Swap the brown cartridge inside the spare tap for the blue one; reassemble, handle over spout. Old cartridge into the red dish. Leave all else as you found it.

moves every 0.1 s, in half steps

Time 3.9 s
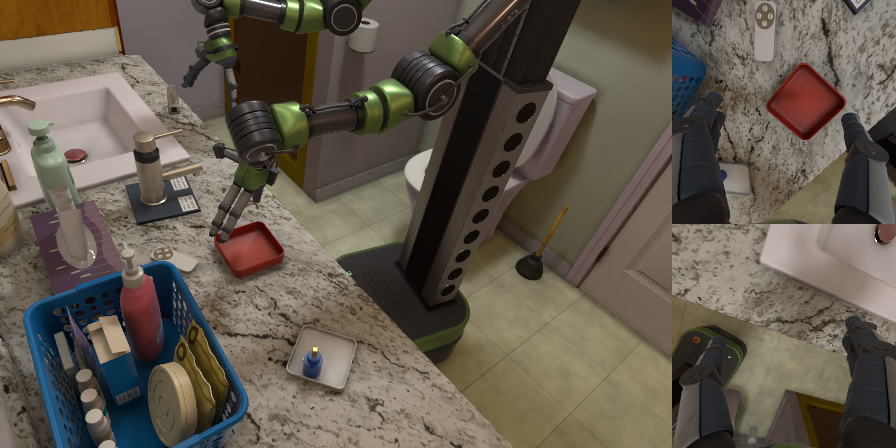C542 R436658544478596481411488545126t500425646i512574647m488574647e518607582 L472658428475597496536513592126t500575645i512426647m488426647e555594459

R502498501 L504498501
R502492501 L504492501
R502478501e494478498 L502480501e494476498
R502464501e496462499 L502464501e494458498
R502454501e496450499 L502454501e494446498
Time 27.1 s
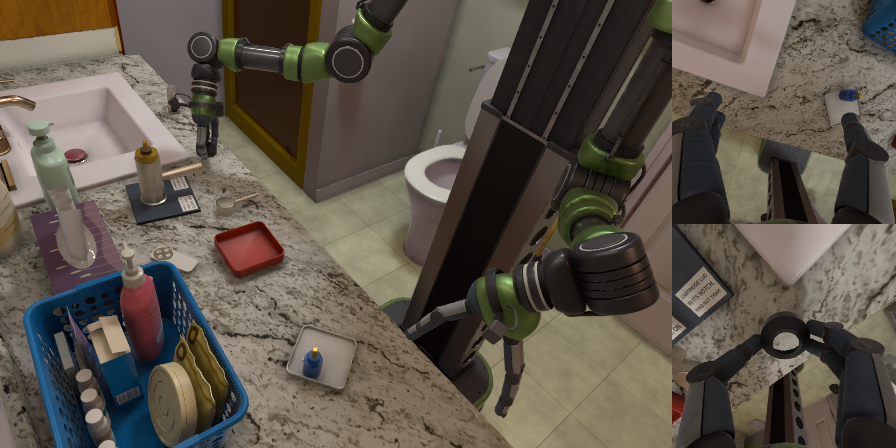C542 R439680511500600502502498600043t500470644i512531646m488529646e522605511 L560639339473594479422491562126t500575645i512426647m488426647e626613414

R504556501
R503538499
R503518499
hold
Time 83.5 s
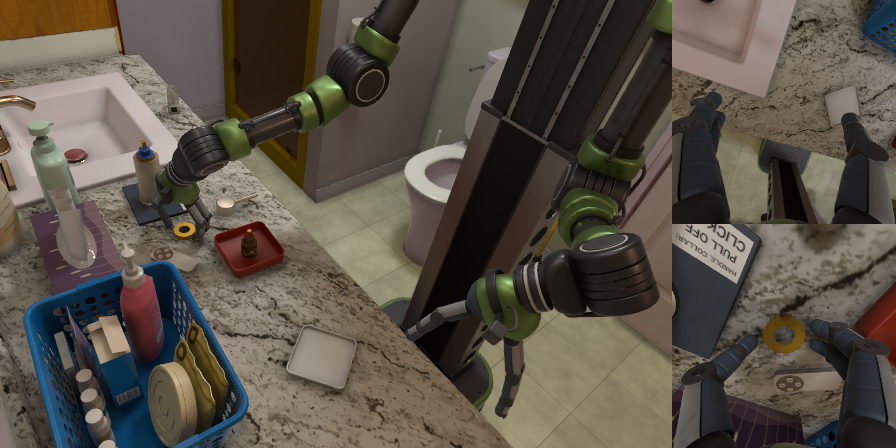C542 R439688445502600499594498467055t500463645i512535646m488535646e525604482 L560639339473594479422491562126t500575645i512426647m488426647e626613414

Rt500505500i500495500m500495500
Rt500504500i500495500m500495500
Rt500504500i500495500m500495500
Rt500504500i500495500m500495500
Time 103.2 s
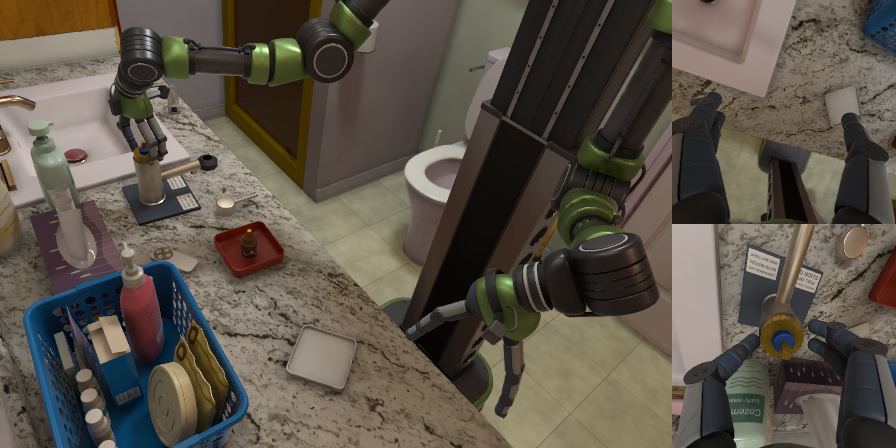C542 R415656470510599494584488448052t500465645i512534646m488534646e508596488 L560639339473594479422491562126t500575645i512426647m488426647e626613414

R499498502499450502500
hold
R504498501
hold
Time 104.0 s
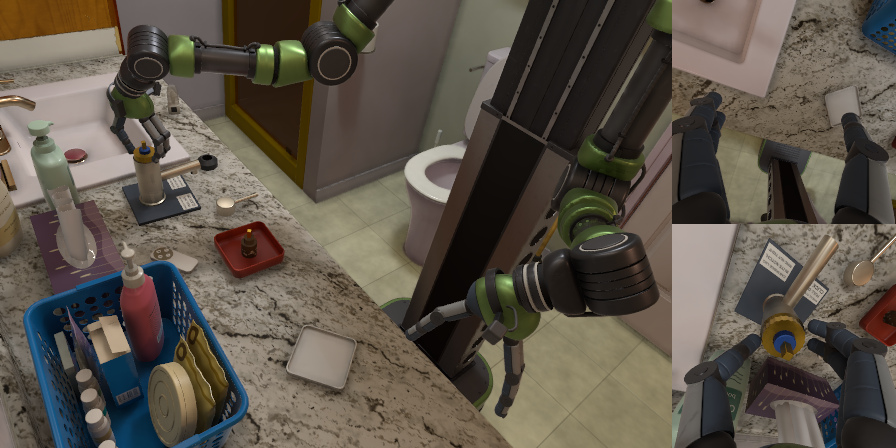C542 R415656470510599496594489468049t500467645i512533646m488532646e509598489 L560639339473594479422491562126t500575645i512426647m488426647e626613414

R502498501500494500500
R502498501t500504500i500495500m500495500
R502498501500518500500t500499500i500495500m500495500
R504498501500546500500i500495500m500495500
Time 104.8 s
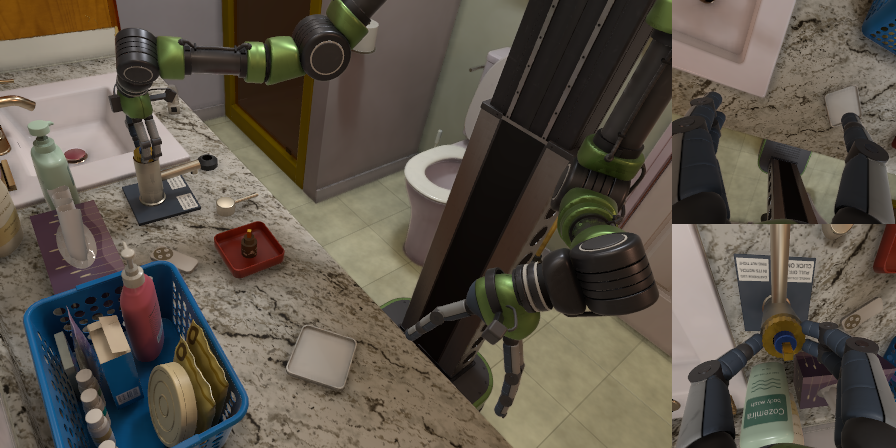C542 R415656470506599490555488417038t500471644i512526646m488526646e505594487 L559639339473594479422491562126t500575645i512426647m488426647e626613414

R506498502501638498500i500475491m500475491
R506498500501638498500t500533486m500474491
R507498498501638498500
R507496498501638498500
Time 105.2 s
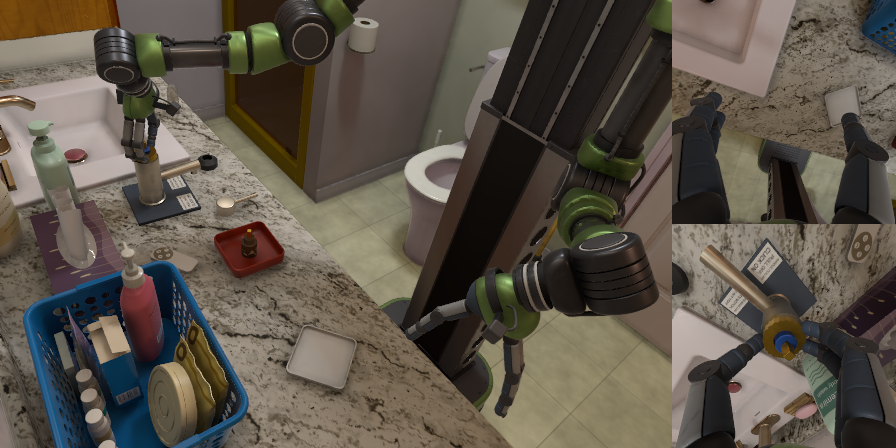C542 R415656470497599489478488403037t500472644i512526646m488526646e496586484 L560639339473594479422491562126t500575645i512426647m488426647e626613414

R505498498501638498500
R505498498499636497500
R506496496498636499500
R506496496498638499500
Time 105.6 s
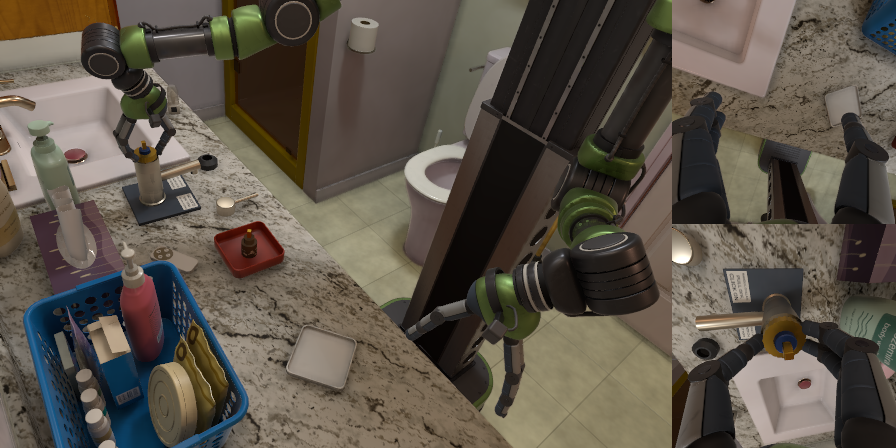C542 R415657470489599495415488449037t500472644i512526646m488526646e488578484 L560639339473594479422491562126t500575645i512426647m488426647e626613414

R504498495498638499500
R504498495498638499500
R502498494498638499500
R501498496496638499500
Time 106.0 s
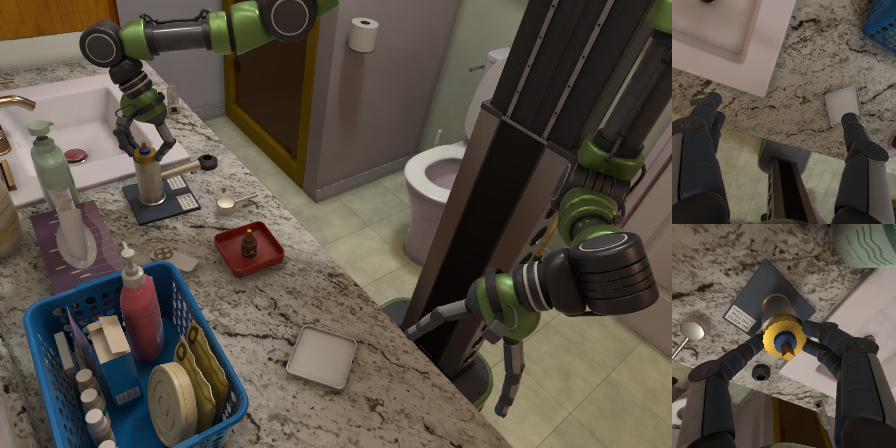C542 R415657470489599504404488526037t500472644i512526646m488526646e487577488 L560639339473594479422491562126t500575645i512426647m488426647e626613414

R501498496496638501500
R501498496497638501500
R501498496497638501500
R501498498497634501500
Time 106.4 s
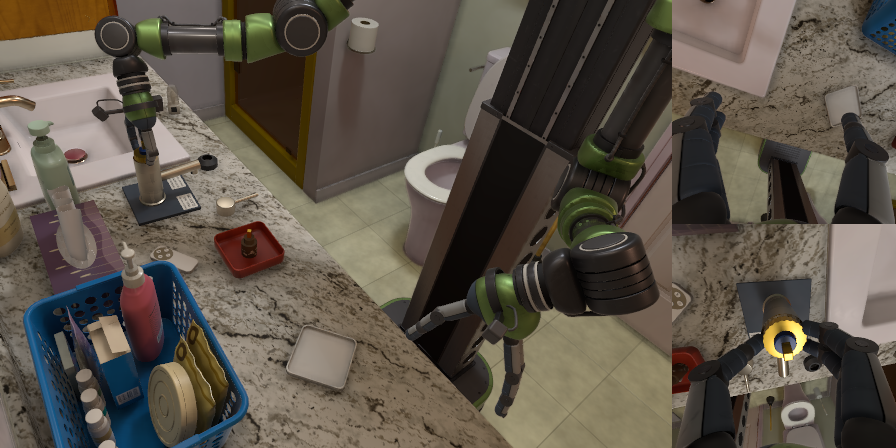C542 R415657470495599511452488587037t500472644i512526646m488526646e494586492 L560639339473594479422491562126t500575645i512426647m488426647e626613414

R501496498497614501500
R501496498498586499500
R501496498500552500500
hold
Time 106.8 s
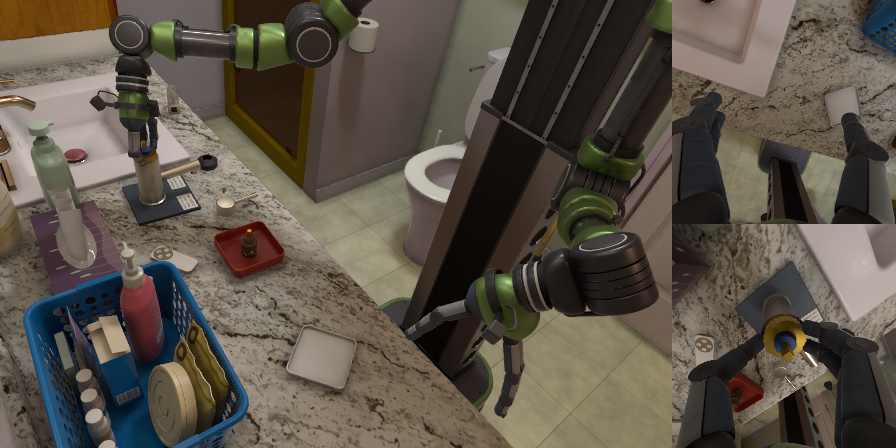C542 R415657469500599511498489599037t500472644i512526646m488526646e500592494 L560639339473594479422491562126t500575645i512426647m488426647e626613414

hold
R503496499499500502500
hold
hold
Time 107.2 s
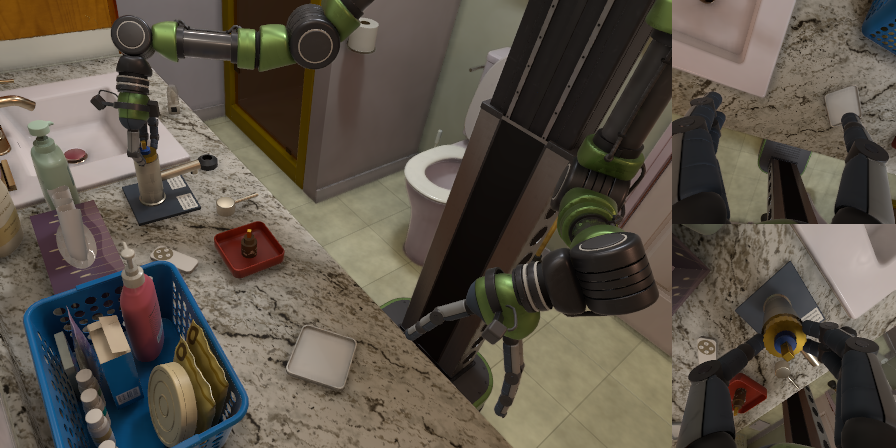C542 R415657469500599511500489599037t500472644i512526646m488526646e501592494 L560639339473594479422491562126t500575645i512426647m488426647e626613414

R503502499500516500500
R503508499500538500500
R502508501500566500500
R502508501500584500500
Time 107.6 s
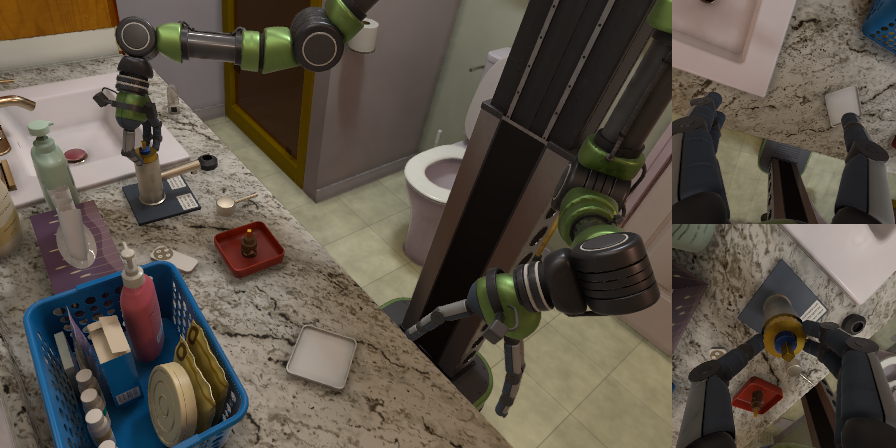C542 R415657469503599511525489596037t500472644i512526646m488526646e502594494 L560639339473594479422491562126t500575645i512426647m488426647e626613414

R502508501500582500500
R502508501500566500500
R502508501500540500500t500531488i500473490m500473490
R504508501500520500500
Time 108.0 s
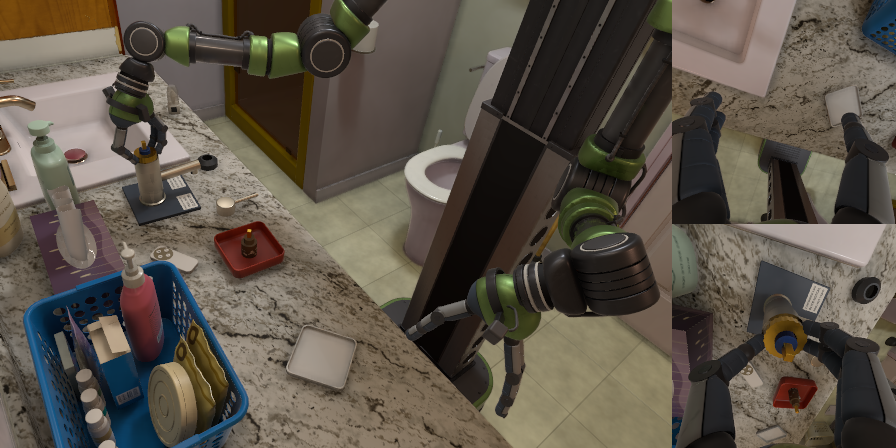C542 R415657469506599509557489581037t500473644i512527646m488527646e506596494 L560639339473594479422491562126t500575645i512426647m488426647e626613414

hold
hold
hold
R504508501500516500500
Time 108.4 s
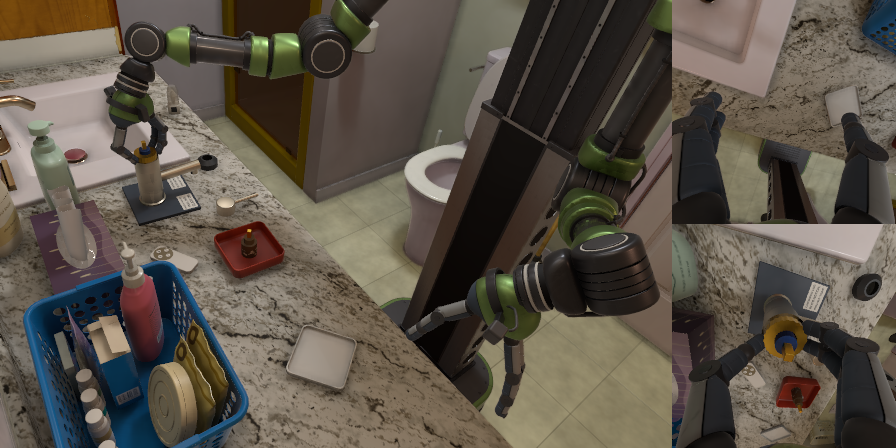C542 R415657469506599509559489580037t500473644i512527646m488527646e507597494 L560639339473594479422491562126t500575645i512426647m488426647e626613414

R504508501500536500500
R504508501500562500500
R504508501500580500500
R504508501500578500500
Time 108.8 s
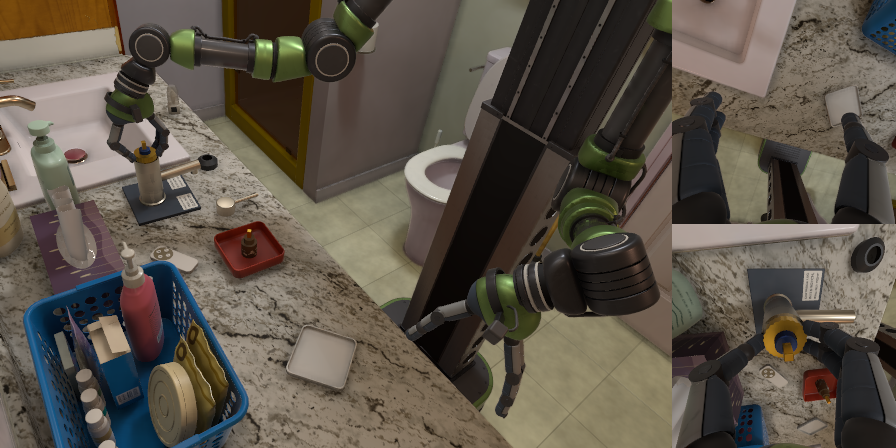C542 R415657470509599506583489554037t500473644i512527646m488526646e509598493 L560639339473594479422491562126t500575645i512426647m488426647e626613414

R504508501500564500500
R504508501500538500500
hold
hold
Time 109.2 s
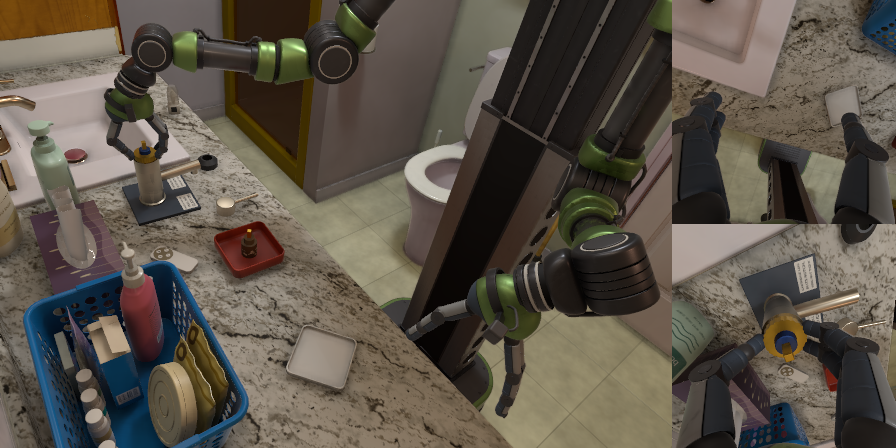C542 R415657470510599503593490535037t500473644i512527646m488526646e510599492 L560639339473594479422491562126t500575645i512426647m488426647e626613414

R504508499503502499500
hold
hold
hold
R504502499501498498500t500524492i500479493m500479493
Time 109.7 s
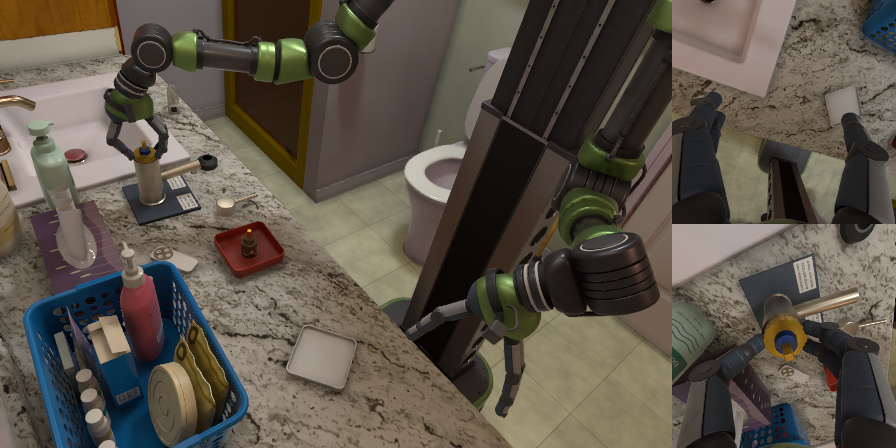C542 R415657470510599504593489534037t500473644i512527646m488526646e510598492 L560639339473594479422491562126t500575645i512426647m488426647e626613414

R504498499501494498500t500508498i500492498m500492498
R504496499501490498500t500499500i500501500m500501500
R504498499500484500500t500498500i500502500m500502500
R506498500502468501500t500497500i500503500m500503500
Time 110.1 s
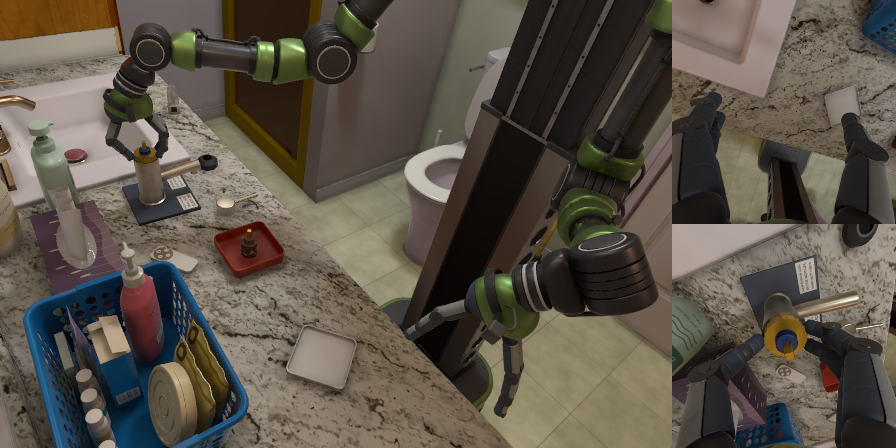C542 R415657469510599504591489540042t500471644i512530646m488529646e510599492 L559639339473594479422491562126t500575645i512426647m488426647e626613414

R506498500502450501500t500496500i500503500m500503500
R506498502502420501500t500494501i500505500m500505500
R506498502500396500500i500504500
R504498501500380500500t500497501
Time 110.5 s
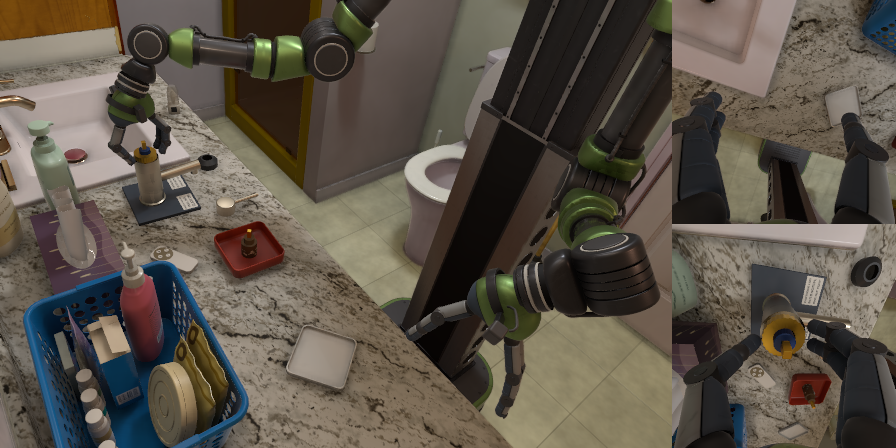C542 R415657469507599509563488577052t500465645i512534646m488533646e508598493 L560639339473594479422491562126t500575645i512426647m488426647e626613414

R503498499498376499500i500501500
R503498499498374499500
R502498501498374499500
R504498501500374500500
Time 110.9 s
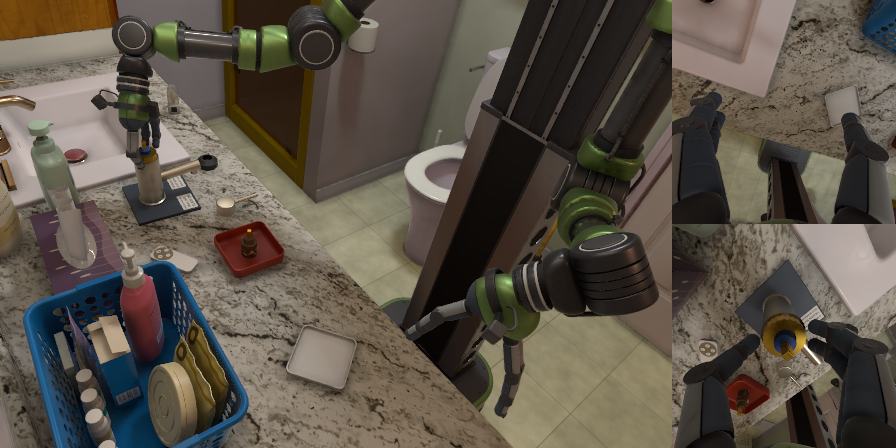C542 R415657470499599512495488599053t500464645i512534646m488534646e501593494 L560639339473594479422491562126t500575645i512426647m488426647e626613414

R504498499500376500500
R504498499498396499500
R504496499498420499500
R504496499498454499500
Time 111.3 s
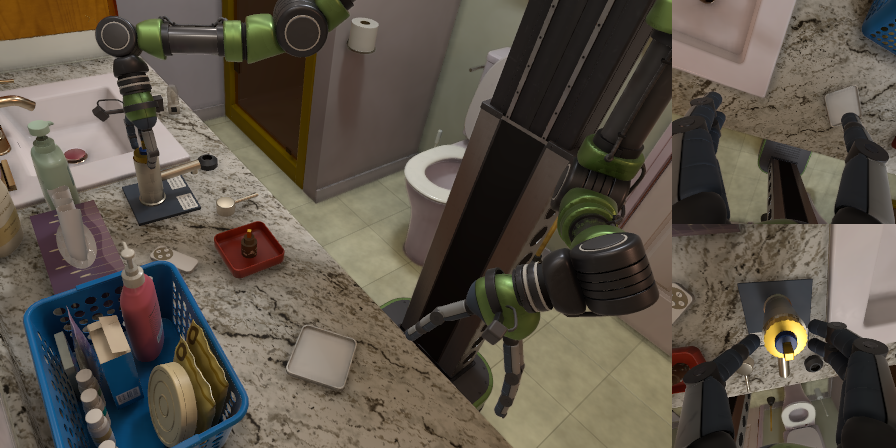C542 R415657469493599509441489580053t500464645i512534646m488534646e494586493 L560639339473594479422491562126t500575645i512426647m488426647e626613414

R503496499500478500500
R504498501
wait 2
R502498501
R504498501t500505500i500495500m500495500
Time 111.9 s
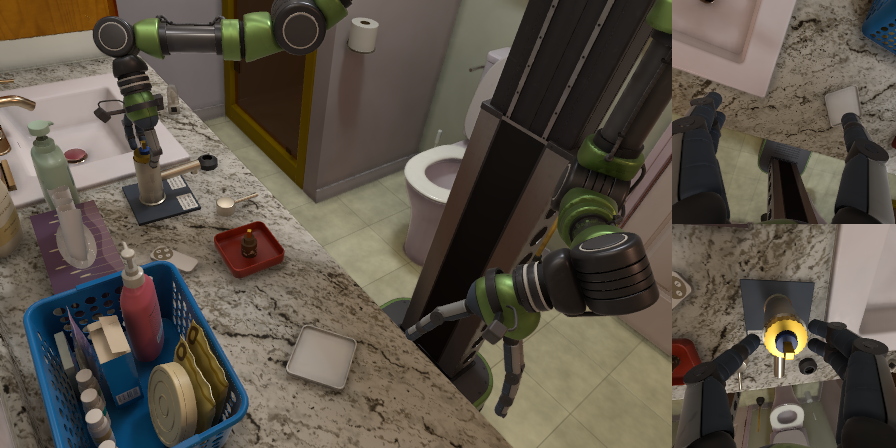C542 R416657469493599509436489576053t500464645i512534646m488534646e493585492 L560639339473594479422491562126t500575645i512426647m488426647e626613414

R504498506500498500500
R506498507500494500500
R504498506500492500500t500504500i500495500m500495500
R504502501500504500500t500499500i500495500m500495500
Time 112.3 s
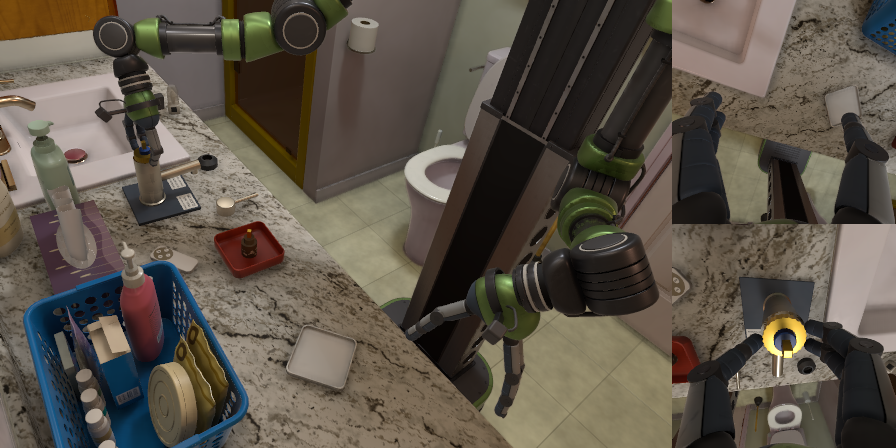C542 R416657470493599508434489574044t500469645i512530646m488529646e493585492 L560639339473594479422491562126t500575645i512426647m488426647e626613414

R502506501500526500500t500499500i500501500m500495500
R502510501500554500500i500501500m500495500
R502508501500582500500t500508499i500495499m500496499
R502504501500592500500t500523494i500484496m500487496
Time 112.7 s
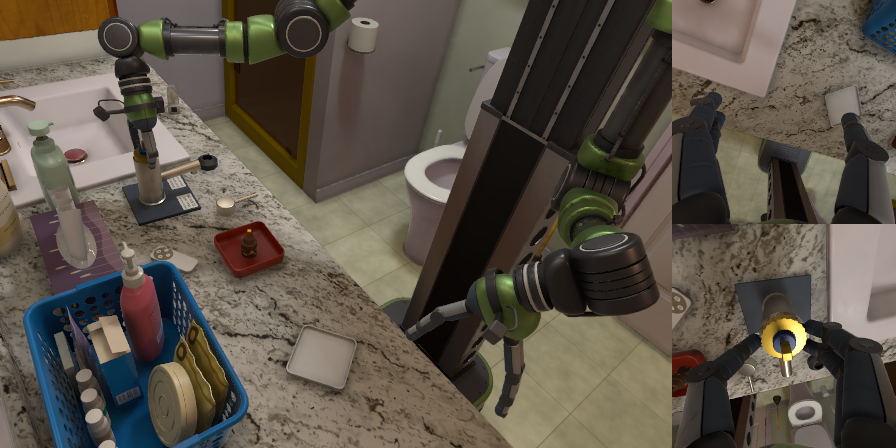C542 R416658470495599510455489588044t500467645i512530646m488526647e495587493 L560639339473594479422491562126t500575645i512426647m488426647e626613414

R500500500499582502500t500535487i500475492m500478492
R498500499499558502500t500537484i500473491m500476491
Rt500535485m500479493
R493500502499516502500i500472491
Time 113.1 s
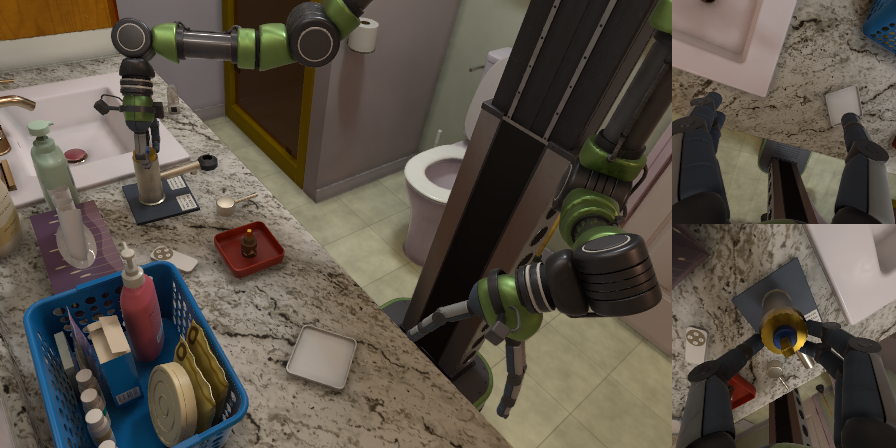C542 R417658470500599511490489599037t500471644i512529646m488522645e500592494 L560639339472594479422491562126t500575645i512426647m488426647e626613414

Rt500533486i500471490
hold
hold
hold
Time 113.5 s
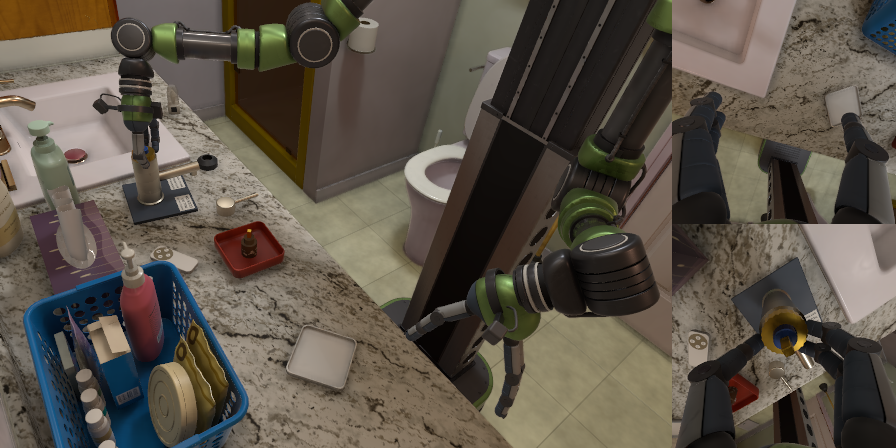C542 R416658470500599512492488599037t500471644i512529646m488522645e500592494 L560639339473594479422491562126t500575645i512426647m488426647e626613414

R493500502499514502500
R489500500499526502500
R489500500499546502500
R491500501499558502500
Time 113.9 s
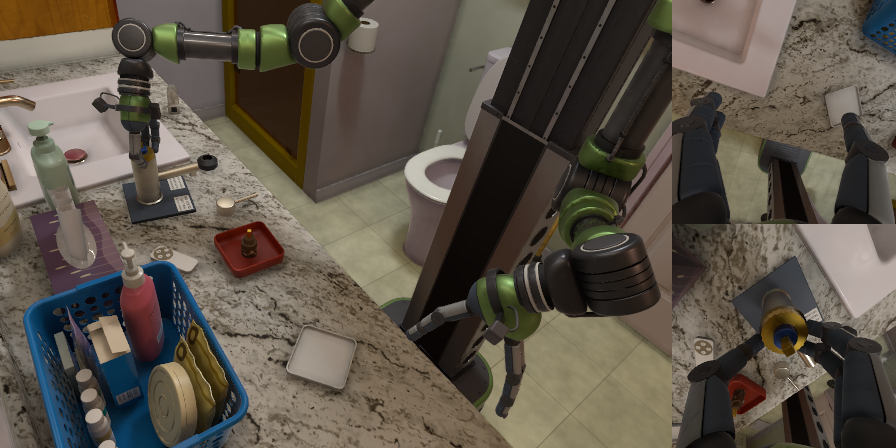C542 R416658470501599512503488599037t500471644i512529646m488521645e501592494 L560639339472594479422491562126t500575645i512426647m488426647e626613414

R490500503499558502500
R490500505497548501500m500485494
R492498505499532502500t500531487i500469489m500488495
hold
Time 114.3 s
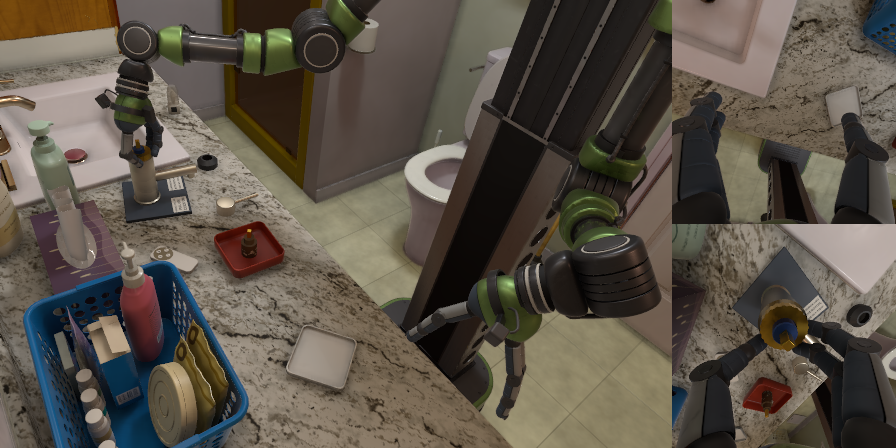C542 R415658469505599511530488595031t500474643i512529646m488515644e503594494 L560639339473594479422491562126t500575645i512426647m488426647e626613414

Rm500491497
hold
hold
Ri500463485m500487495
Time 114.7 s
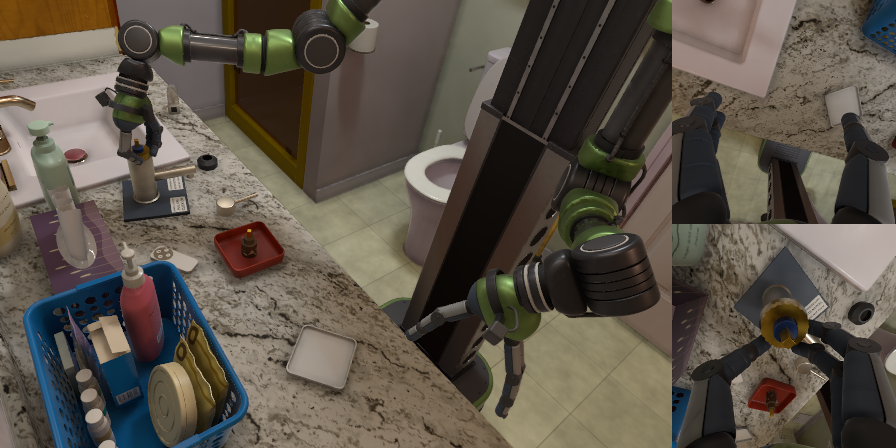C542 R415658469504599510533489594027t500478642i512530647m488514644e503594494 L560639339473594479422491562126t500575645i512426647m488426647e626613414

hold
hold
R486502510502514501500
R477502511502526501500
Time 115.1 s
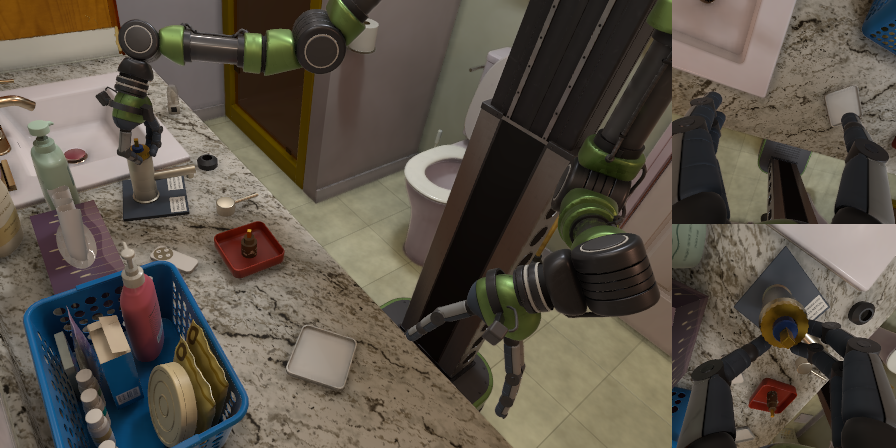C542 R415658469504599510535489593026t500478642i512529647m488513644e503594494 L560639339473594479422491562126t500575645i512426647m488426647e626613414

R476502513502546501500
R479502511504558501500t500526490m500491497
R486502510504558501500i500463484m500495498
R490502511504546501500t500525491i500465486m500492496
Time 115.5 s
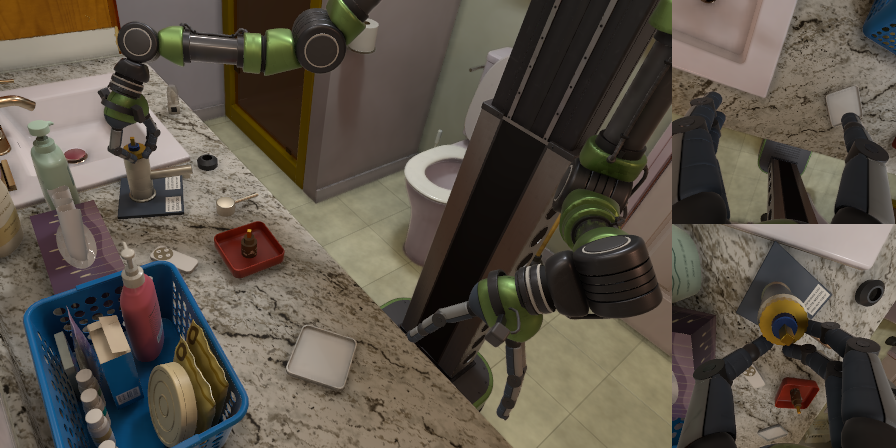C542 R413658469508599508559489580018t500481642i512528646m488504641e503594493 L560639339472594479422491562126t500575645i512426647m488426647e626613414

R492502516503530503500t500526488i500468489m500493496
R491502518
hold
Ri500469489m500500501
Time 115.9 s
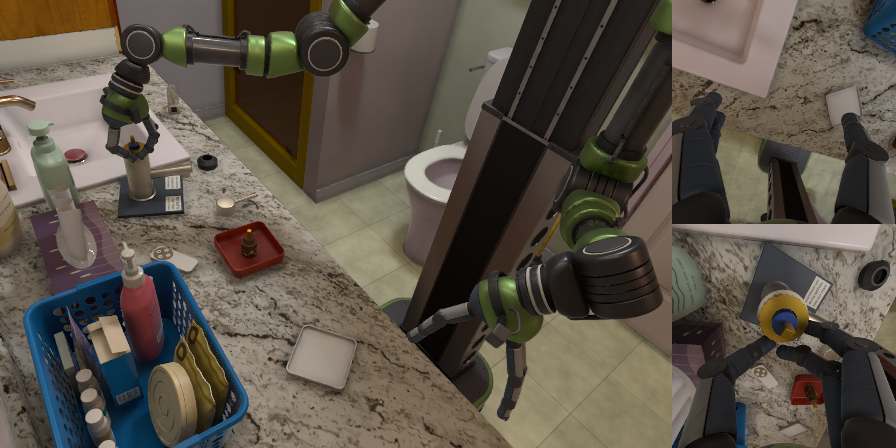C542 R412657468508599507568490573012t500483642i512528646m488498637e505595493 L560639338472594479422491562126t500575645i512426647m488426647e626613414

hold
hold
R483506524502514501500
R472506530503528499500
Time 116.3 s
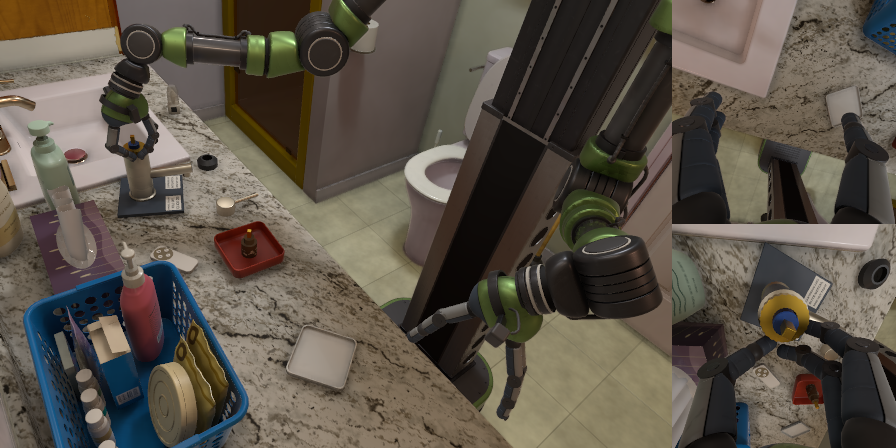C542 R412657469508599506571490570012t500485641i512528647m488499638e505595493 L560639338472594480422491562126t500575645i512426647m488426647e626613414

R471506532503546499500
R476508530504558501500
R482514525504556501500t500518491m500499499
R485516522501546503500
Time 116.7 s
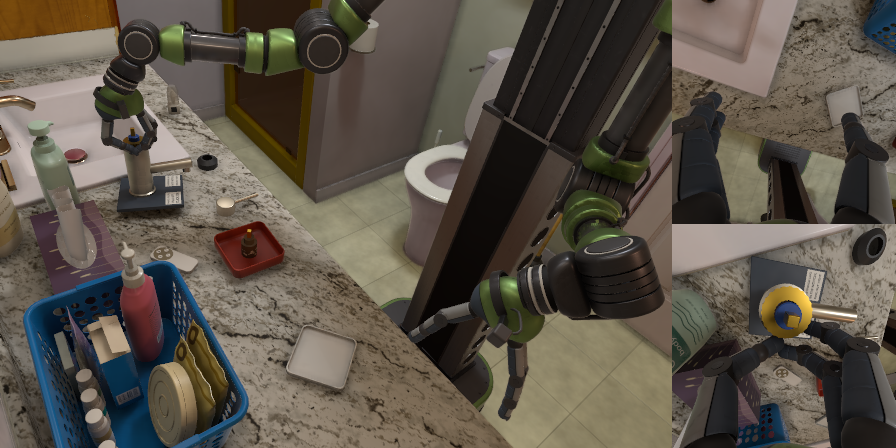C542 R410656470511599504588488546004t500492638i512527646m488500639e503594493 L561639339472594480422490562126t500575645i512426647m488426647e626613414

R490518522502528501500
Rt500510495i500472491m500500501
Rt500506498i500476494m500503502
R494518523501502503500t500502500i500479495m500505503
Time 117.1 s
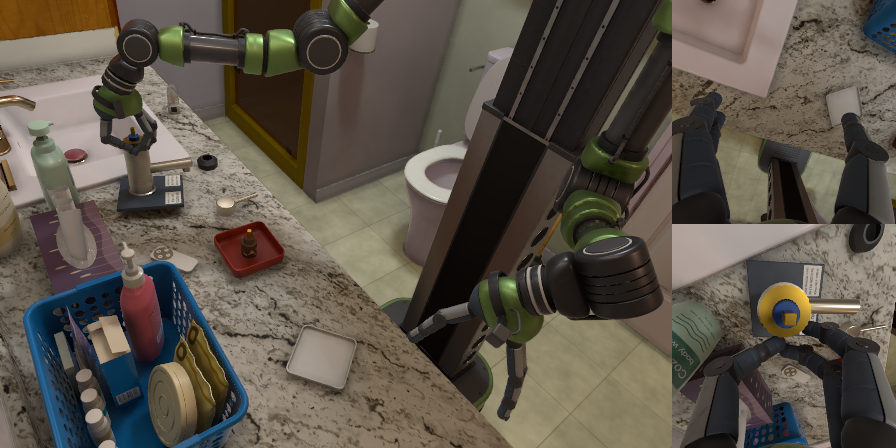C542 R409656470511599504592488538004t500493638i512526645m488502640e503594492 L560639338472594480422490562126t500575645i512426647m488426647e626613414

Rt500499502i500482497m500507503
Rt500495503i500485497m500509503
Rt500491505i500489499m500510504
Rt500489505i500492500m500510504
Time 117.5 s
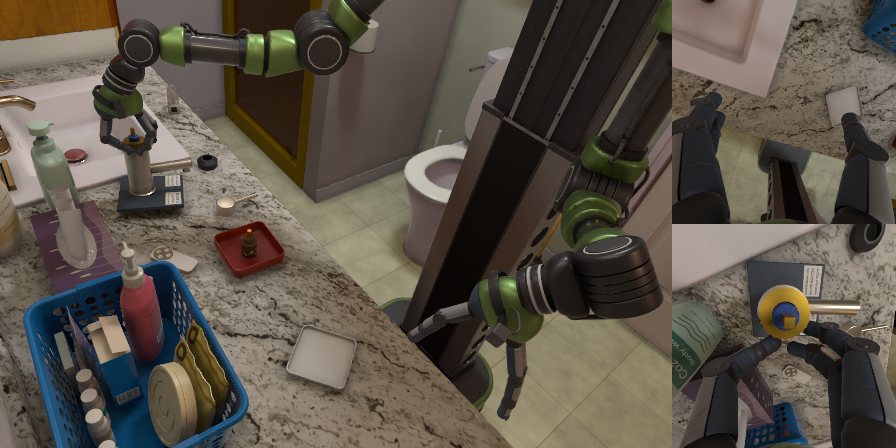C542 R409656470511599504592489538015t500487641i512527646m488511644e504594492 L560639339472594480422491562126t500575645i512426647m488426647e626613414

R493516519t500490504i500494500m500509503
R496514518t500485504i500500501m500514502
R497512514t500480503i500508501m500520501
R498510510t500482501i500509500m500520500
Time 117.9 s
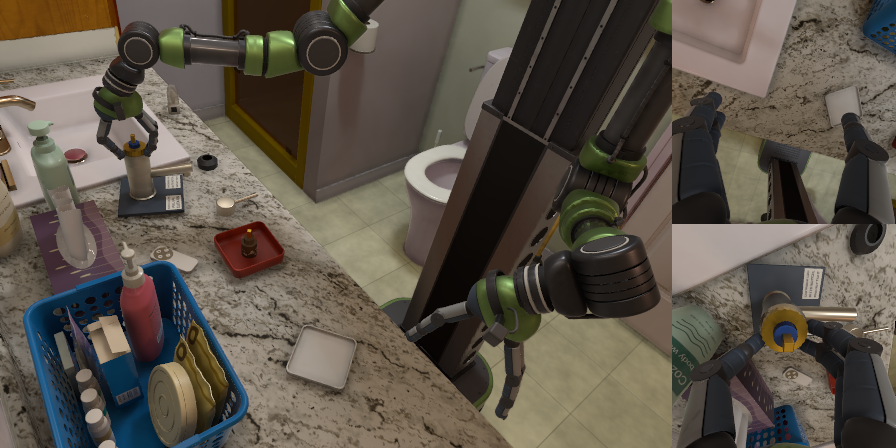C542 R409657471511599504592489537046t500467646i512532647m488528647e504594492 L559639339473594479422491562126t500575645i512426647m488426647e626613414

R503502503t500488499i500508499m500514500
R508494495t500494500i500505500
R512492490t500498500i500502500
R510492489
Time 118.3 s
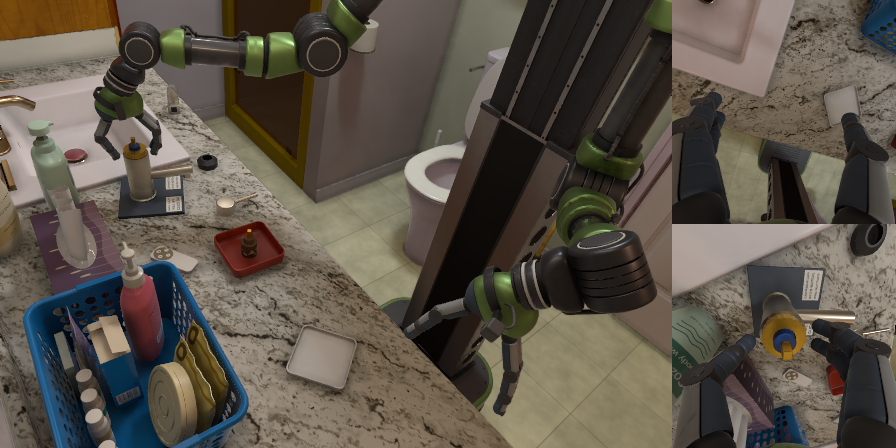C542 R409657471510599504592489537061t500460645i512538647m488538646e505595492 L559639340473594479422491562126t500575645i512426647m488426647e626613414

R508494490t500501500
R505496493t500501500
hold
R503498499
